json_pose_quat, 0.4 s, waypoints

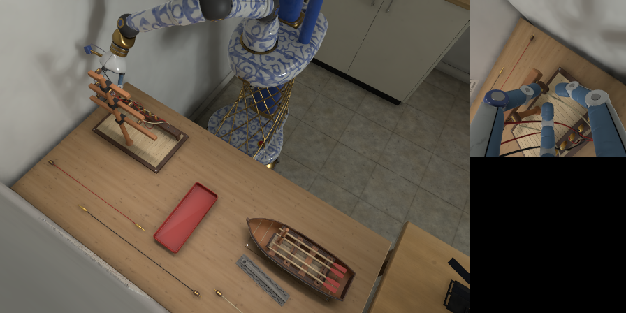R 631 -320 179, 68 -11 -73, -74 -10 -67, 24, tips 0 -20 147, 18 10 147, -17 10 147. Base. Camera 1044 462 1152, -42 -22 -88, -55 83 6
{"arm": {"position": [0.631, -0.320, 0.179], "rotation": [0.207, -0.678, 0.636, -0.304], "gripper": 0.024, "thumb": [0.000, -0.020, 0.147], "index": [0.018, 0.010, 0.147], "middle": [-0.017, 0.010, 0.147]}, "base": [0.000, 0.000, 0.000]}

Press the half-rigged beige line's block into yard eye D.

{"arm": {"position": [0.611, -0.320, 0.173], "rotation": [0.305, -0.653, 0.550, -0.422], "middle": [-0.018, 0.010, 0.147]}}
